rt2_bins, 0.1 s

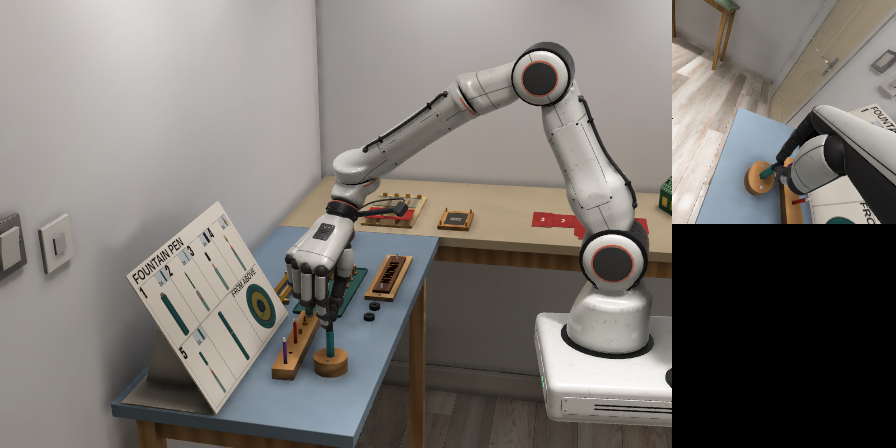R 594 38 118, 1 7 -100, 46 89 6, 0, tips 17 50 176, 23 77 179, 9 63 99, -14 59 88, -31 58 80. Base. Camera 358 1523 863, 13 -93 -35, -99 -13 -3

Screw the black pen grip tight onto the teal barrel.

0 128 128 128 128 128 128 246 128 128 128 128 128 128 128 128 128 128 128 128 128 128 128 128 128 128
